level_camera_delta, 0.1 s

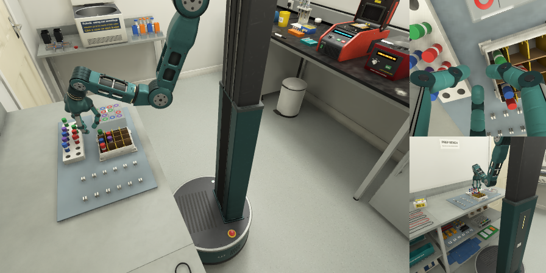R -477 606 758, 0 100 0, 91 0 -41, 25, tips 0 -21 152, 18 11 152, -18 11 153. Base. Camera 705, 0 65 76, 100 0 0

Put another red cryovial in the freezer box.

R455502485500502500501t500499500i500500500m500500500 B500500500
